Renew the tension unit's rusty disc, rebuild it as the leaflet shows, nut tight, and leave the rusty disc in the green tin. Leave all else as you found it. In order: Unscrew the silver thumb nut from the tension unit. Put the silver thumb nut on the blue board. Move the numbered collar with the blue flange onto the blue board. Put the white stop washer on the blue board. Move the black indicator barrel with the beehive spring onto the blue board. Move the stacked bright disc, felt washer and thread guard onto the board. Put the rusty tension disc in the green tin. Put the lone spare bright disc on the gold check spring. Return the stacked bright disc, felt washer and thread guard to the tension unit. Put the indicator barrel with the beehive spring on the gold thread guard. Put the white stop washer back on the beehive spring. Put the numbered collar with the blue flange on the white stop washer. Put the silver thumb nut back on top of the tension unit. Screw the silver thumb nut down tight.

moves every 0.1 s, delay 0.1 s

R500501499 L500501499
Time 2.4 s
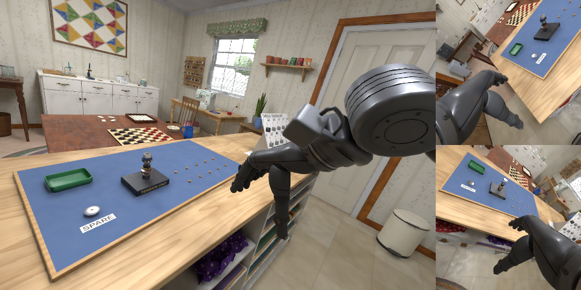C519 R527547313500600500449500586096t515488623i521606624m504606625r487607622l472604602e615512271 L434543272500600500551500414096t515512623i521394624m504394625r487393622l472396602e393520196 E468502

R501497498 L501497498e500500504
R501490497501500500500e500486494 L501490497501500500500e499500508
R502480496e501473490 L502480496501500501500e499495510
R502473496501500501500e500464488 L502473496501500501500e501490509
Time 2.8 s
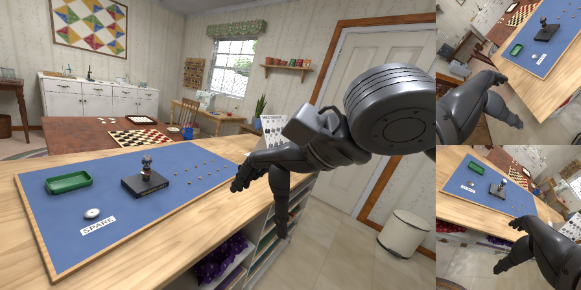C518 R526547315500600500449500586096t515488623i521606624m504606625r487607622l472604602e614512271 L432543273500600501551501414096t515512623i521394624m504394625r487393622l472396602e391524200 E468502

R501469497e499461489 L501469496e504486509
R500473498e497463492 L500473498e504486507
R499476500e497465493 L499477500e504485505
R500480500e498468494 L499481501e504485503
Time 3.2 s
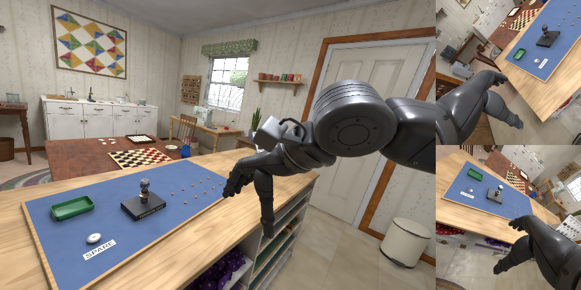C514 R520550323499600501448499585096t515488623i521606624m504606625r487607622l472604602e608512278 L427546281499600501552501415096t515512623i521394624m504394625r487393622l472396602e388533211 E468502

R500480500e498468494 L500480500e505484502
R500479500e498468495 L500479499e505484502
R499480500e497468496 L500480500e505486503
R499481500500500500500e497469497 L499482501e505488505
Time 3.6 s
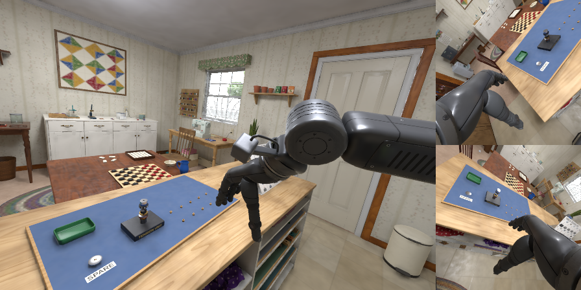C511 R515554331499600501447499585096t515488623i521606624m504606625r487607622l472604602e603513284 L423549288499600501552501415096t515512623i521394624m504394625r487393622l472396602e385540218 E468502

R499485501e497470498 L498486501499500499500e505491505
R499492501500500499500e497477500 L499493501e503498506
R499499501 L499499501e502504507
hold
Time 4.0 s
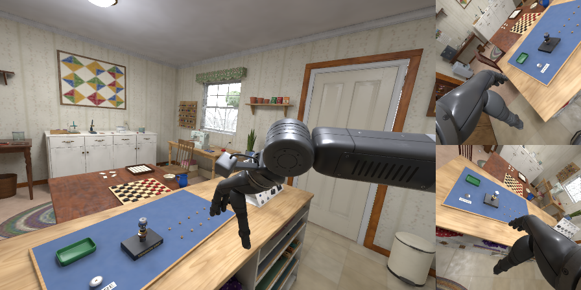C509 R511559337500600500447500585096t515488623i521606624m504606625r487607622l472604602e598513290 L419556294500600500553500415096t515512623i521394624m504394625r487393622l472396602e383549225 E468502

hold
hold
hold
E501500
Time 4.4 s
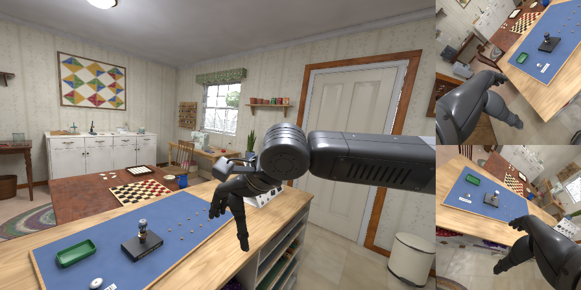C509 R511560337500600500447500585096t515488623i521606624m504606625r487607622l472604602e598513289 L419556294500600500553500415096t515512623i521394624m504394625r487393622l472396602e383549225 E468502

E514506
E540517
E574531
E607545
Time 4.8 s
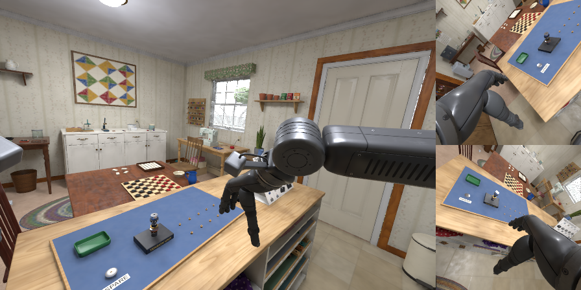C513 R524558335500600500458500591096t515488623i521606624m504606625r487607622l472604602e605512277 L427554303500600500542500409096t515512623i521394624m504394625r487393622l472396602e384548240 E475505

E633556
E647562
E648562
E635557
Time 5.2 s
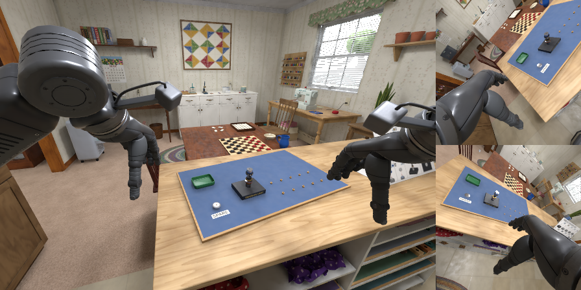C527 R579552306500600500513500599096t515488623i521606624m504606625r487607622l472604602e616506213 L480548331500600500486500401096t515512623i521394624m504394625r487393622l472396602e409542301 E508519

E611547
E576532
hold
hold
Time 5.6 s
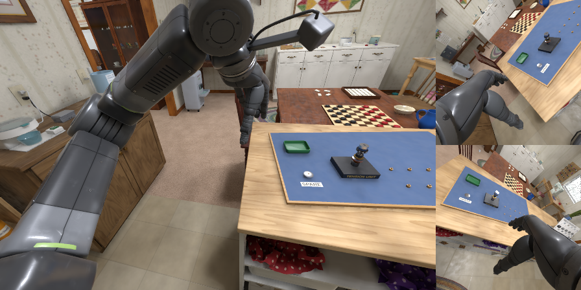C535 R603549272500600500550500587096t515488623i521606624m504606625r487607622l472604602e602503172 L521545332500600500450500413096t515512623i521394624m504394625r487393622l472396602e444539331 E530528

hold
hold
hold
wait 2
B501498499
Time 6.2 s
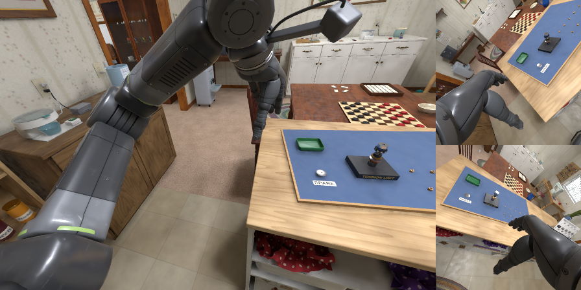C536 R604549270500600500551500586096t515488623i521606624m504606625r487607622l472604602e601503170 L523545332500600500448500414096t515512623i521394624m504394625r487393622l472396602e446539333 E531529

B506491494
R500501499500500501500 B512480488
B518469482
B524460477
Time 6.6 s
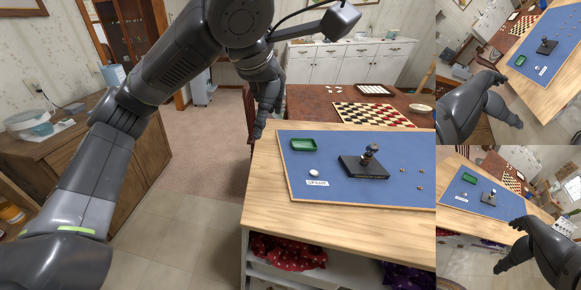C536 R605549269500600500551500586096t515488623i521606624m504606625r487607622l472604602e603503169 L524545332501600500448500414096t515512623i521394624m504394625r487393622l472396602e448539332 E532529

R504502499 B528452472
B531446469
B532443467
B534441466
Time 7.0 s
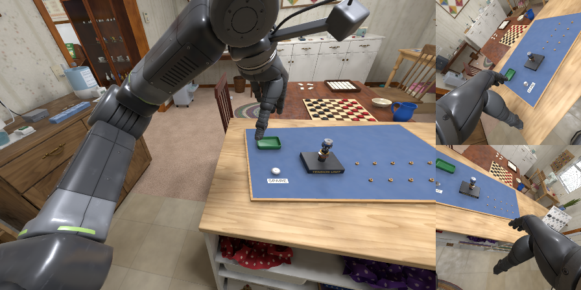C536 R605549268500600499551501586096t515488623i521606624m504606625r487607622l472604602e603504164 L524545330500600499448500414096t515512623i521394624m504394625r487393622l472396602e448537328 E531529

B534441465
B533443467
B530449470
B526456474
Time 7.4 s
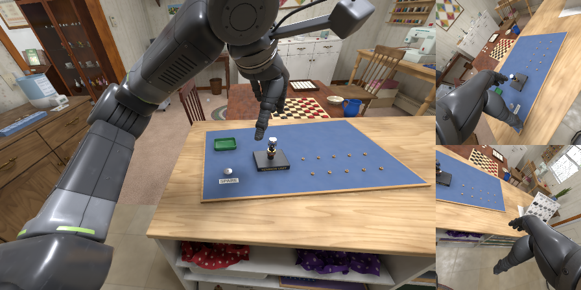C536 R604549267499600500551501586096t515488623i521606624m504606625r487607622l472604602e602504164 L523545329500600500448500414096t515512623i521394624m504394625r487393622l472396602e447537329 E531529

B522464478
B516473483
B509484489
B502494495
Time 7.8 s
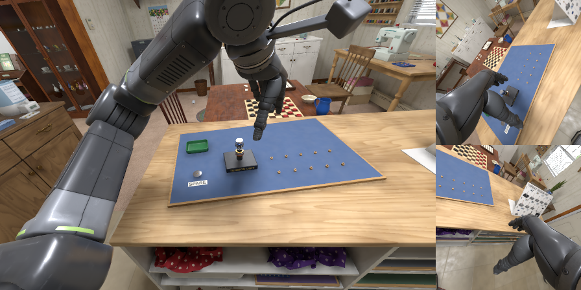C536 R603549267499600500551501586096t515488623i521606624m504606625r487607622l472604602e599503164 L522545329500600500448500414096t515512623i521394624m504394625r487393622l472396602e444537329 E531529

hold
hold
hold
hold
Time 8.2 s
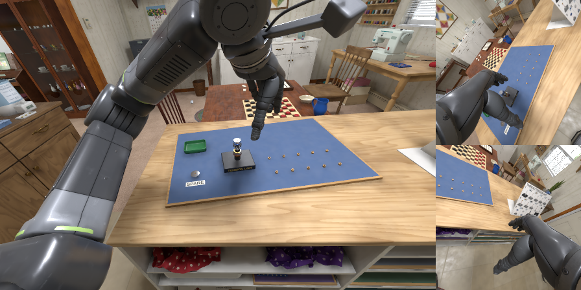C536 R603548267500600500551500586096t515488623i521606624m504606625r487607622l472604602e601503164 L522544329501600500448500414096t515512623i521394624m504394625r487393622l472396602e446537329 E532529

hold
hold
hold
hold
R500501498
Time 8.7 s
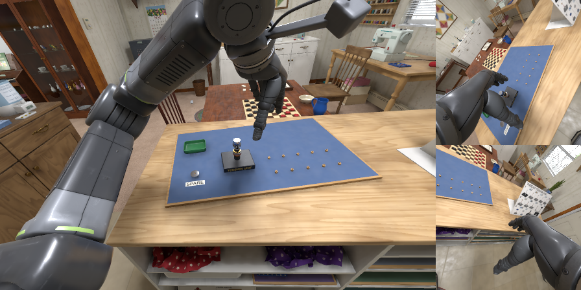C536 R603548267500600500551500586096t515488623i521606624m504606625r487607622l472604602e601504164 L523545329500600500448500414096t515512623i521394624m504394625r487393622l472396602e446537329 E531529

hold
Li501500500r500513502l500503502
Li502500500m501500500r500546492l502524507
Li502500500m502500500r502561468l506556494
Lr503548450l507560465
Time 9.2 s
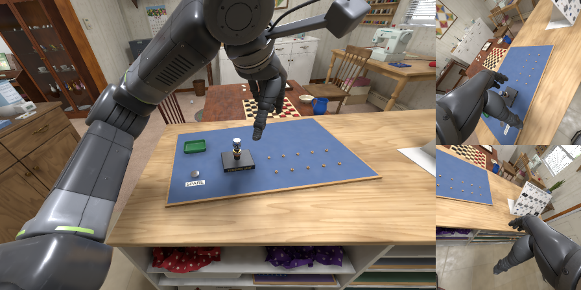C536 R603548267500600500551500586096t515488623i521606624m504606625r487607622l472604602e601503164 L522545329500600500448500414096t515512623i522395624m505394625r487427619l473412609e446537329 E531529

Lr502520455l504537454
Ll501508468
Lr500500492l500499486
L500501499t500499500i501501500m500501500r500500498
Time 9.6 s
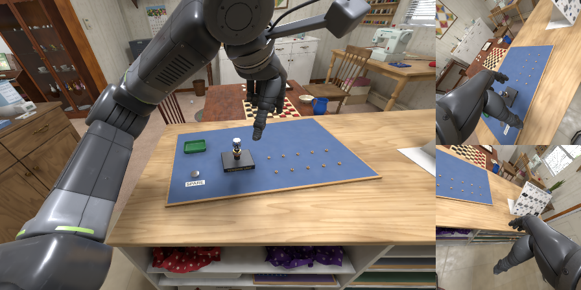C536 R603548267500600500551500586096t515488623i521606624m504606625r487607622l472604602e601503164 L522544329500600500448500414096t515512623i523394624m506394625r490460568l478461564e446537329 E531529

L499504504l501500498e495502500
L497509512500499500500i500503501l501500499e487501499
L495516521500498500500t500497501m500503500e478500498
L493520528500498500500t500496501i500504501m500501500l500500499e476503498
